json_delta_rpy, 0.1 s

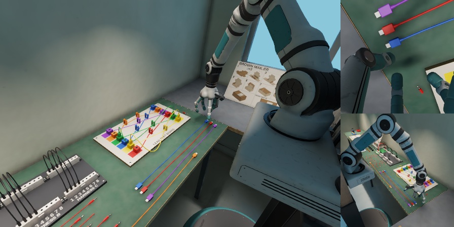R 408 -357 845, -4 1 -100, 99 13 -4, 47, tips 0 -18 147, 112 -37 129, 33 46 147, -11 15 147, -75 -24 147. Base. Camera 162 532 1367, 41 -74 -54, -85 -52 7

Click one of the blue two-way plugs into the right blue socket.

{"arm": {"position": {"x": -1.2, "y": -0.6, "z": -11.9}, "rotation": {"roll": -0.1, "pitch": 0.0, "yaw": 1.0}}}
